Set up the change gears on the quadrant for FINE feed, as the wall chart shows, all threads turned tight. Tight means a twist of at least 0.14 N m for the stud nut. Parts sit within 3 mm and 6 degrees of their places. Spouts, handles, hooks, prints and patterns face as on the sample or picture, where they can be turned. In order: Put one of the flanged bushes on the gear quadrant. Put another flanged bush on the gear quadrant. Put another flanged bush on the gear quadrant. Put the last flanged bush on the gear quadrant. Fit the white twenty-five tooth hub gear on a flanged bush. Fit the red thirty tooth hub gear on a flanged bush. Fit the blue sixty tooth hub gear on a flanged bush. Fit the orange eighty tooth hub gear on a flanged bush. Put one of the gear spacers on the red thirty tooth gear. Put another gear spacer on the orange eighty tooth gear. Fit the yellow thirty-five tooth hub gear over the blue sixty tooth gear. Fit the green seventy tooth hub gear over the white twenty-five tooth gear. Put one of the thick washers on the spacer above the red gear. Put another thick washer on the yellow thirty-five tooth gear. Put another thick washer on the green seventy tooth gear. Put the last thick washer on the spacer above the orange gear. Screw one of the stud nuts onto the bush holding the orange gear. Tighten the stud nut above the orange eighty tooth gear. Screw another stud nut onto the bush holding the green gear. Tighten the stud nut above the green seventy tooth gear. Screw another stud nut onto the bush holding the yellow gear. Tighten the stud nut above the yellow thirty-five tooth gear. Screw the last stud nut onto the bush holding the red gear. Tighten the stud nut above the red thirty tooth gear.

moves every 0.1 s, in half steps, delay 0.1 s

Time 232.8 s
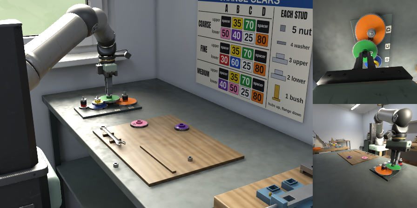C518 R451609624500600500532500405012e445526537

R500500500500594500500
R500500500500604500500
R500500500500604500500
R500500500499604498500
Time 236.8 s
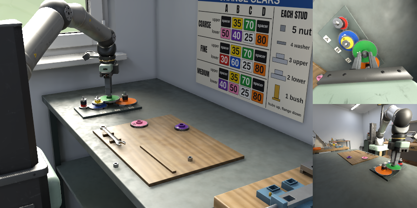C518 R451609624500600500485500599021e426521542

R502500499500394500500
R500500500500396500500
R500500500500396500500
R500500500500396500500e527502493
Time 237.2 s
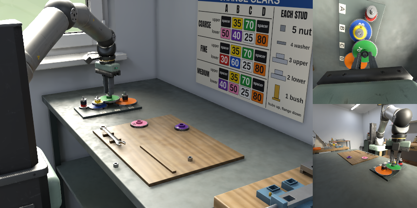C518 R451609624500600500418500557021e430521541

R500500500500396500500
R500500500498396501500
R498500501498394501500
R500500500500394500500
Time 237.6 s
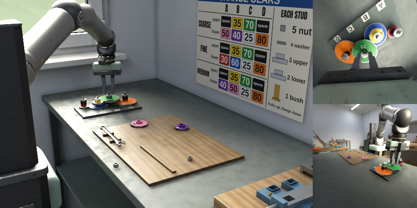C518 R451609624500600500402500480021e435522540

R502500499501396502500
R500500500501396502500
R500500500500396500500
R500500500500396500500
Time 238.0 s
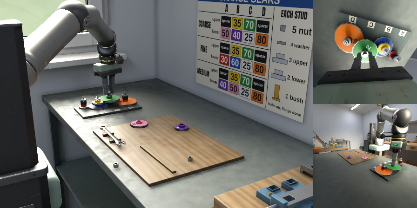C518 R451609624500600500446500416021e439523538

R500500500500396500500
R500500500500396500500
R498500501500398500500e521510493
R502500499500416500500
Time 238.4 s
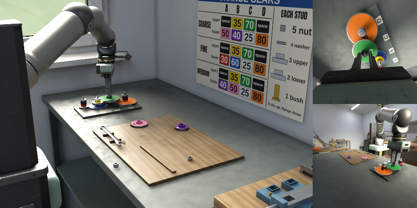C518 R451609624500600500523500403021e444525538

R502500499500442500500
R498500501500470500500
R500502500501490502500
R500500500
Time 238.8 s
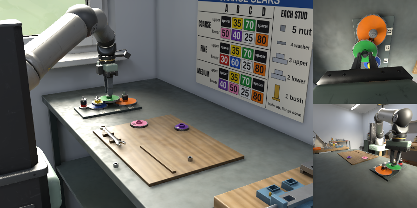C518 R451609624500600500549500413021e445526537

hold
hold
hold
R500500500500500500479
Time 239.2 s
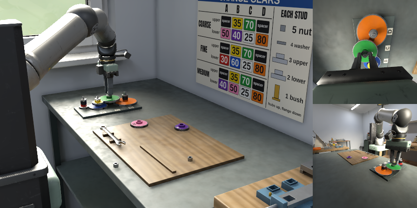C518 R451609624499600500549500413021e445526537

hold
hold
hold
R500500500500512500500
R500500500500534500500
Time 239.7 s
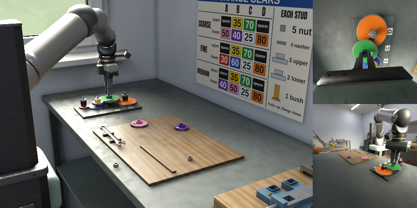C518 R451609624500600500548500412012e445526537

R500500500499560498500
R500500500499586498500
R500500500500600500500
R500500500500604500500
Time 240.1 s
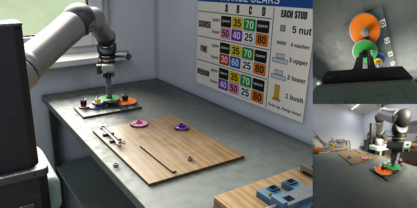C518 R451609624500600500497500400012e442524538

R500500500500604500500
R500500500500606500500e485494504
R500500500499606498500
R500500500499606498500
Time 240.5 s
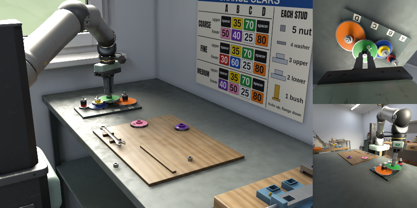C518 R451609624500600500426500433012e438523539

R500500500500606500500
R500500500500604500500
R500500500500604500500
R500500500500604500500
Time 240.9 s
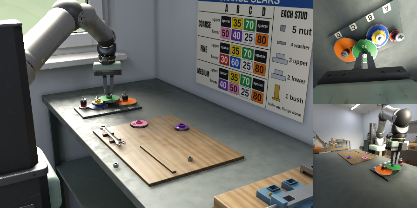C518 R451609624500600500400500507012e433521540

R500500500500606500500
R500500500500606500500e485500504
R500500500499604498500
R500500500500604500500
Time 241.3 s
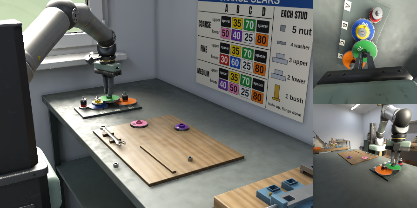C518 R451609624500600500437500577012e428521541

R500500500500606500500
R500500500500606500500
R500500500500604500500
R500500500500604500500
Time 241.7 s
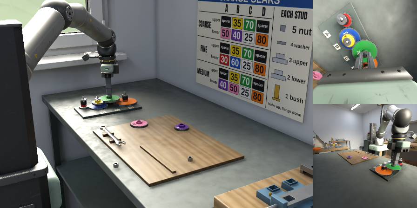C518 R451609624500600500512500599012e424521543

R500500500498598501500
R500500500497584499500
R500500500499572498500
R500500500500562500500
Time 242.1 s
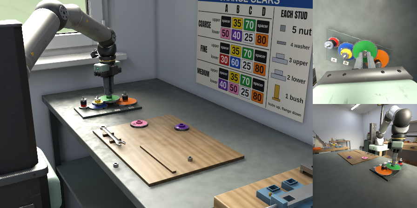C518 R451609624500600500573500568012e420523544

R500500500500552500500
R500500500500544500500
R500500500500532500500
R500500500500498500500
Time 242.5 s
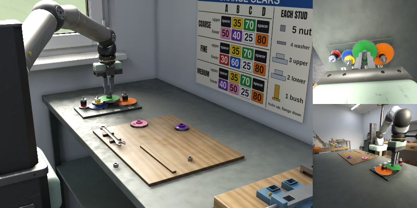C518 R451609624500600500593500538013e418523545

hold
hold
hold
hold
R500500500500500500510
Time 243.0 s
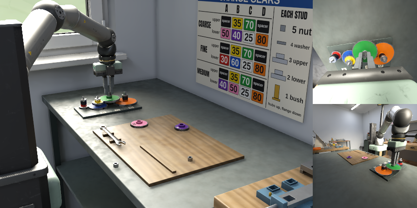C518 R451609624500600500591500541012e418523545

hold
hold
hold
hold
R500488500
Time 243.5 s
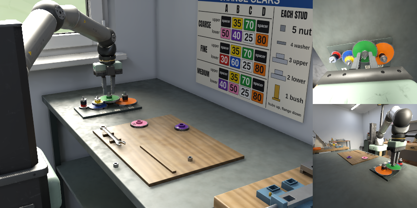C518 R451609624500600500591500541022e418523545

R501474497500500500505
R502464480500496500500
R507464456500492500500
R511474428500484500500
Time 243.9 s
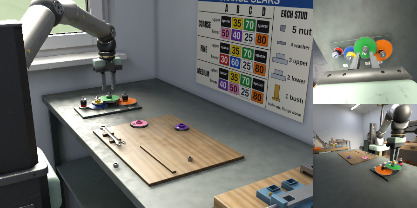C518 R452603619500600500590500544027e417515541

R514486405500476500500
R516494395500472500500
R517498393498468501500
R517500393498466501500
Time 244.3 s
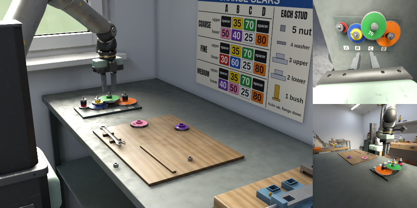C518 R456601597500600500578500562027e417498528

R516500391498466501500
R516500391500468500500
R515500393500468500500
R515500393498466501500
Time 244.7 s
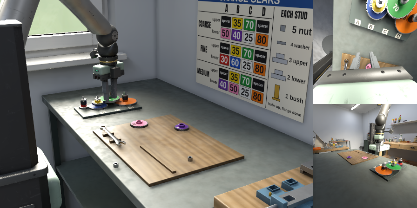C518 R459601573500600501560500580027e420486513

R517500393498466501500e516462436
R517500393498468501500e516466435
R515498393500468500500e509470435
R515500393500466500500e506472437
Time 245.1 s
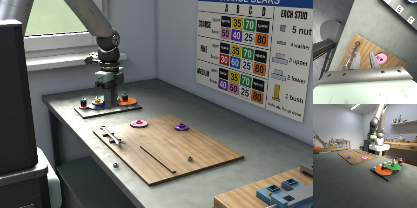C518 R463601549500600501538500593027e422478499

R517500393498466501500e505476439
R517500393497468499500e503478442
R515500393500468500500e500480444
R515502393500466500500e500484448
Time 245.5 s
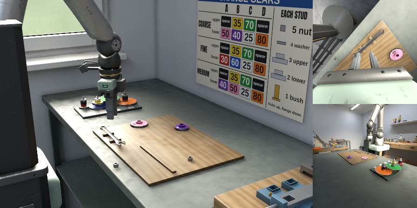C518 R466601525500600501513500599027e423473485

R517508393498466501500e499488452
R515516393498466501500
R515524398500468500500
R515536409499470498500
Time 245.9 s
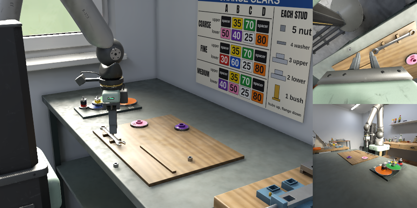C518 R470604501500600501487499599027e424472476

R513552425497472499500
R508552453498478501500
R504542479500486500500
R499524494
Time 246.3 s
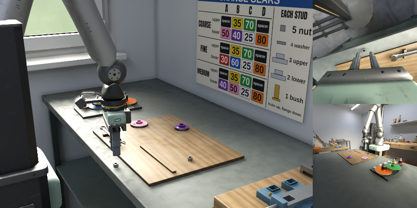C518 R472615490500600500471500596027e434475478

hold
hold
R500500500
hold
R500510500
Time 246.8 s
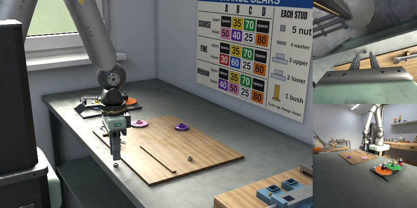C518 R472616490500600500471500596027e435475479

R500522500
R500528500
R500526500
R500518500
